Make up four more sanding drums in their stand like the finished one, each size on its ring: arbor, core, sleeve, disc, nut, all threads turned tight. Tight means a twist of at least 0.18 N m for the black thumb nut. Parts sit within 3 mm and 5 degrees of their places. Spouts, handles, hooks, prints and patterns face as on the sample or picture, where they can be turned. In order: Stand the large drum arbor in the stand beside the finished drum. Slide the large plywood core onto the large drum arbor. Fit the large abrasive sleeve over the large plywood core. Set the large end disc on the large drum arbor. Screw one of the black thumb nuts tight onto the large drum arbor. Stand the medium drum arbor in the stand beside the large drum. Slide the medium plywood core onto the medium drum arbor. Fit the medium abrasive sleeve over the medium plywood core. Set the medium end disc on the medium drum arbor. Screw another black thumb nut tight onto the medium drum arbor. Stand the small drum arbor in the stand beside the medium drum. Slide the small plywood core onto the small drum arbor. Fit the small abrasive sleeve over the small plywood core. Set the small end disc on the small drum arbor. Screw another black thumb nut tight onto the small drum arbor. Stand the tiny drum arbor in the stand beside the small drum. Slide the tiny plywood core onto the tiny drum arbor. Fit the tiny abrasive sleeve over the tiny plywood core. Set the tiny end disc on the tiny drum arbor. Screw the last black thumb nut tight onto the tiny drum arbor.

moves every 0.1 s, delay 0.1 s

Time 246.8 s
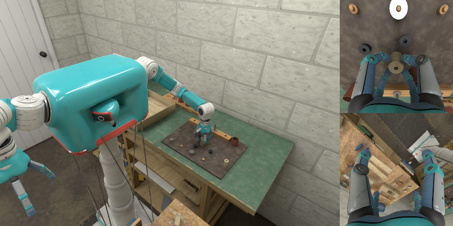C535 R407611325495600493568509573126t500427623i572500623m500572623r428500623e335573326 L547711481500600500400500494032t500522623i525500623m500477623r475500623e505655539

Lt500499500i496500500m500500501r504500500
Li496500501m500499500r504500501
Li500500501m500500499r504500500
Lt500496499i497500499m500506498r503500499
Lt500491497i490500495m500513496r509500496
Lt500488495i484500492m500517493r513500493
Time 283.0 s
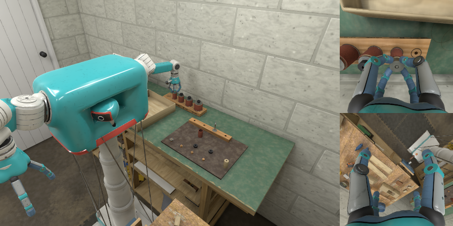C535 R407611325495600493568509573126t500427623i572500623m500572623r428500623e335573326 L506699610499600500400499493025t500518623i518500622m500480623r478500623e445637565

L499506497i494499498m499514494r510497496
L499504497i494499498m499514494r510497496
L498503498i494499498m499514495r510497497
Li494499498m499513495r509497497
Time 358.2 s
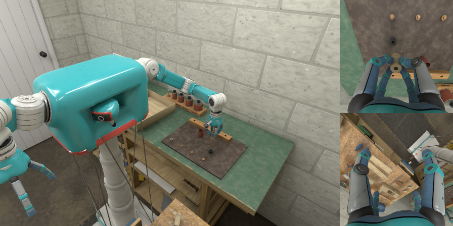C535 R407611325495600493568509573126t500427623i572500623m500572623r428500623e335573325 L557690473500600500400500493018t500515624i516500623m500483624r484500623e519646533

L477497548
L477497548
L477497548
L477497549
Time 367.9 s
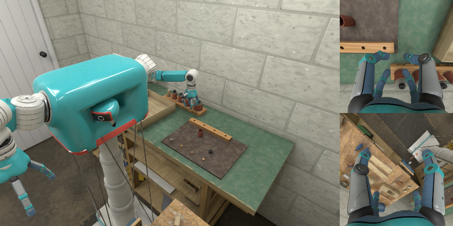C535 R407611325495600493568509573126t500427623i572500623m500572623r428500623e335573326 L531689542499600501400500493044t500529623i529500623m500471623r472500624e462644563

L521499451e549494497
L522499451e548500490
L521500451e548498487
L521502451e546499483
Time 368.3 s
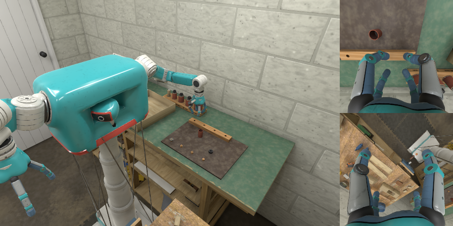C535 R407611325495600493568509573126t500427623i572500623m500572623r428500623e335573326 L543689518500600501400500493044t500529623i529500623m500471623r472500624e482642561

L521505452
L520510454
L516516461
L512520470
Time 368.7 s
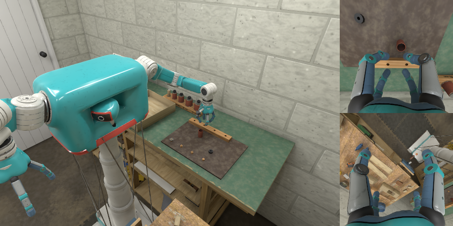C535 R407611325495600493568509573126t500427623i572500623m500572623r428500623e335573326 L552692498500600501400500493044t500529623i529500623m500471623r472500624e501645551

L506519482
L501514492
L499509497
L499505498
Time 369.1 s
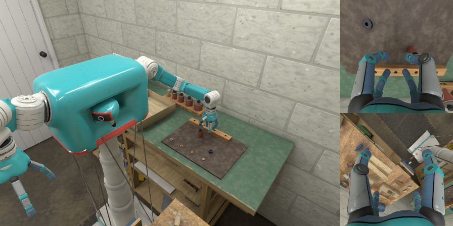C535 R407611325495600493568509573126t500427623i572500623m500572623r428500623e335573326 L555699492499600500400499493044t500529623i529500623m500471623r472500624e506650543

L499504499500499500500
hold
hold
hold
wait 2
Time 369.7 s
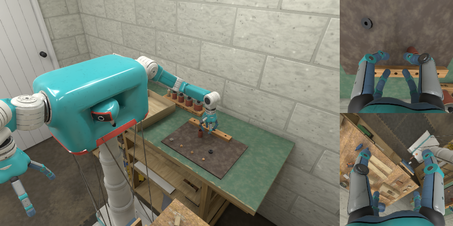C535 R407611325495600493568509573126t500427623i572500623m500572623r428500623e335573326 L555700492499600500400500493044t500529623i529500623m500471623r472500624e505650543

L498500499
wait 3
B496500500
B484500500
B472500500
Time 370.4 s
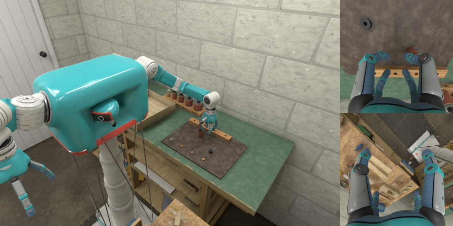C535 R407611326494600493568509573126t500427623i572500623m500572623r428500623e334573326 L554701493499600500400499493044t500529623i529500623m500471623r472500624e505650544

B469500501
L495499501 B477500501
hold
hold
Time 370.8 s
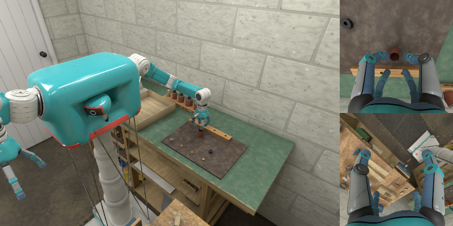C535 R396610335495600493568509573126t500427623i572500623m500572623r428500623e326573334 L545700501500600500400500493044t500529623i529500623m500471623r472500624e496650551

hold
hold
hold
hold
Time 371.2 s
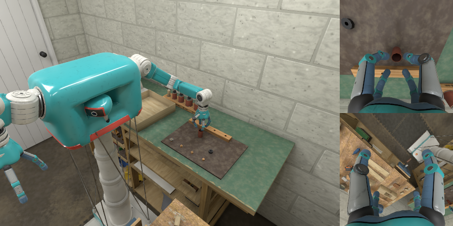C535 R397611334495600493568509573126t500427623i572500623m500572623r428500623e325573334 L545700500500600500400500493044t500529623i529500623m500471623r472500624e496650551

hold
hold
hold
hold
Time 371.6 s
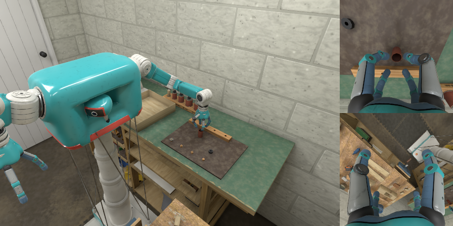C535 R398611333495600493568509573126t500427623i572500623m500572623r428500623e325573334 L546701500499600500400499493044t500529623i529500623m500471623r472500624e496650551

R497501499500500500500 L499510499
L501520498
L501522498
L500519498500500499500
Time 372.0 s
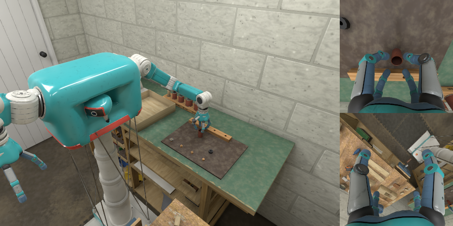C535 R397611334494600493568509573126t500427623i572500623m500572623r428500623e325573334 L546706500499600500400499492044t500529623i529500623m500471623r472500624e495652551

L498513499
L498508499
L499505499
hold
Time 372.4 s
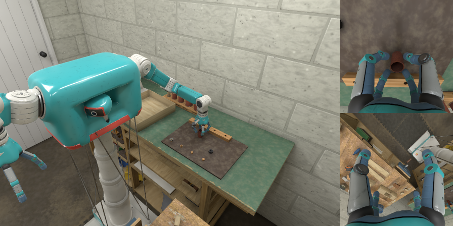C535 R397611334495600493568509573126t500427623i572500623m500572623r428500623e325573334 L546711500500600500400500493044t500529623i529500623m500471623r472500624e494654549

hold
L498500499
hold
hold
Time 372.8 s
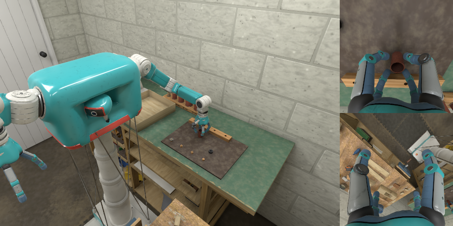C535 R397611334495600493568509573126t500427623i572500623m500572623r428500623e325573334 L546711500500600500400500492044t500529623i529500623m500471623r472500624e494654549

Lt500496500i495500500m500504500r505500500
Lt500495500m500505500r506500500
Lt500495500i495500500m500505500r506500500
Lt500495500i494500500m500505500r506500499
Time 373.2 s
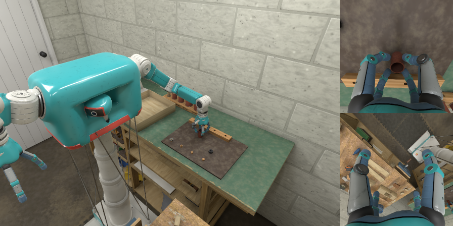C535 R397611334494600493568509573126t500427623i572500623m500572623r428500623e325573334 L546711500500600500400500492039t500526623i526500623m500474623r475500624e494654549

Lt500495500i494500500m500505500r506500499
Lt500495500i494500500m500505500r506500500
Lt500495500i494500500m500505500r505500500
Lt500500499i499500500m500505500r500500499
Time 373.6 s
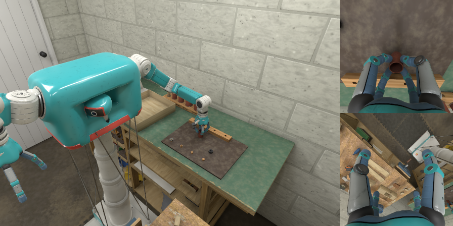C535 R397611334494600493568509573126t500427623i572500623m500572623r428500623e325573334 L546711500500600500400500492027t500520623i520500624m500479623r480500624e494654549

Lt500496498i493500497m500506497r507500497
Lt500490495i485500492m500514493r515500492
Lt500485493i478500488m500520489r522500489
Lt500485493i478500488m500520489r522500488
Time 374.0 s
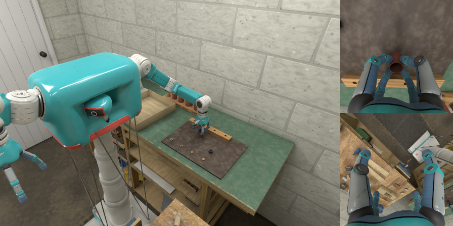C535 R397611334494600493568509573126t500427623i572500623m500572623r428500623e325573334 L546711500500600500400500492024t500519623i519500623m500482623r482500623e494654549

L498498499r521500489
L498488500
L497477503
L492468513
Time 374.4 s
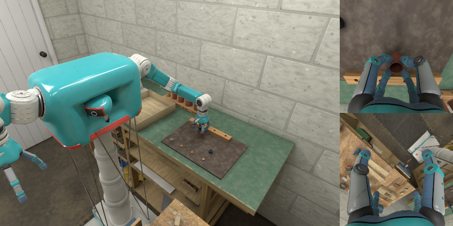C535 R397611334494600493568509573126t500427623i572500623m500572623r428500623e325573334 L546709500500600500400500492023t500518623i518500623m500482623r482500623e494653550

L487463524
R498502499 L482468534
L479476541
L478484545500501500500
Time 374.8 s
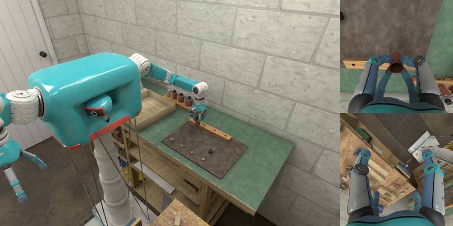C535 R397611334494600493568509573126t500427623i572500623m500572623r428500623e325573334 L541694513500600500400500492023t500518623i518500623m500482623r482500623e490645560

L479490546
L478493547
L478494547
L477495548
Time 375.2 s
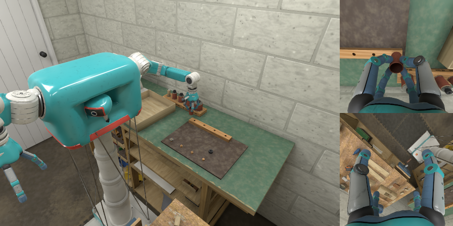C535 R397611334494600493568509573126t500427623i572500623m500572623r428500623e325573334 L533689532501600500400501493023t500518623i518500623m500482623r482500623e473636573

L477495548
L478495548500501500500
L479495547e469498501
L479495547e472508496
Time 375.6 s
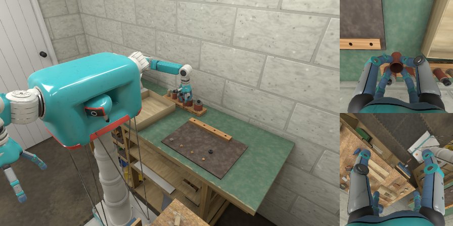C535 R397611334494600493568509573126t500427623i572500623m500572623r428500623e325573334 L522686557501600500400501494023t500518623i518500623m500482623r482500623e454629579

L478496547e478513493
R498502498 L478495547e484510494
L478495548e490508495
L478495547501501500500e495502498
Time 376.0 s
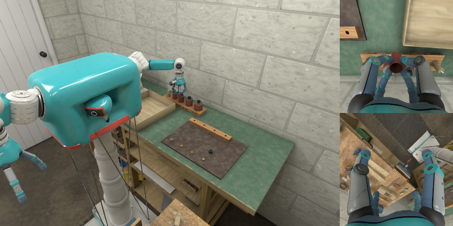C535 R397611334494600493568509573126t500427623i572500623m500572623r428500623e325573334 L514684575500600499400500494023t500518623i518500623m500482623r482500623e439631576

L479495547e500502499
L479495547e506504500
L478497548e509499503
L479499548e514499504
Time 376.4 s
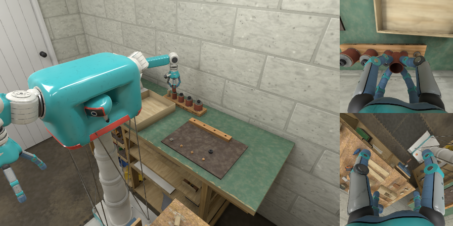C535 R397611334494600493568509573126t500427623i572500623m500572623r428500623e325573334 L504681600500600500400500494023t500518623i518500623m500482623r482500623e433632575

L479503546e519504503
L483512536e522506503
L488519524i479501488r520501489
L493519512i479501488r520501489
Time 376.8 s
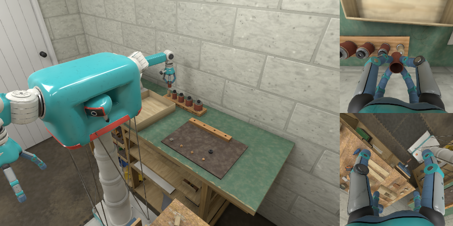C535 R397611334495600493568509573126t500427623i572500623m500572623r428500623e325573334 L496683617500600499400500494023t500518623i518500623m500482623r482500623e433632575

L497516502i479501489r520501490
L499511498i479501489r521501490
L500506498i479501489r521501490
L500503497i479502489r521502489
